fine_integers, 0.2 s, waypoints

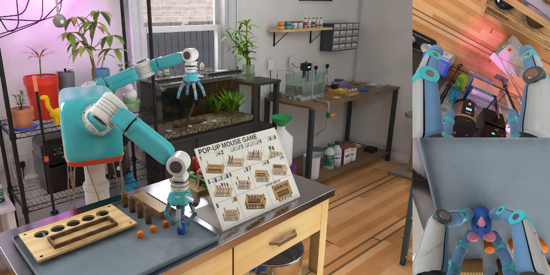R 219 -724 960, 0 0 -100, -90 44 0, 37, tips 0 -25 123, 24 0 124, 0 26 123, -24 0 124. L 541 95 1226, 0 0 -100, 0 -100 0, 126, tips 0 73 123, 73 0 123, 0 -73 123, -73 0 123. Base. Camera -110 -1872 1625, 33 90 -29, 94 -35 -2
21903,-72354,96017,16638,-26594,-23,3733,0,-2463,12327,2419,0,12355,0,2610,12315,-2424,0,12354,54110,9472,122577,-31406,50,27,12610,0,7269,12314,7279,0,12309,0,-7273,12312,-7278,0,12309,0,0,0

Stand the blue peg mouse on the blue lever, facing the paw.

21973,-72362,95795,16645,-26595,-15,2268,0,-1657,12328,1506,0,12368,0,1834,12319,-1497,0,12362,54079,9485,122591,-31418,-1,18,12610,0,7273,12312,7280,0,12308,0,-7277,12309,-7280,0,12308,-10,-1,-12
